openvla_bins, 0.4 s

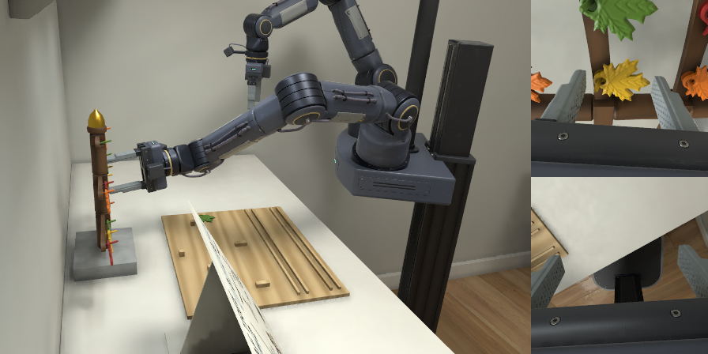R -35 -234 1462, -6 93 36, 12 -35 93, 110. L -354 -4 1081, -88 22 -41, 5 92 39, 63. Base. Camera 591, 6 -93 -36

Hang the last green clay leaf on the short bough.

128 128 128 128 128 128 255 142 125 135 128 128 128 145 128 128 128
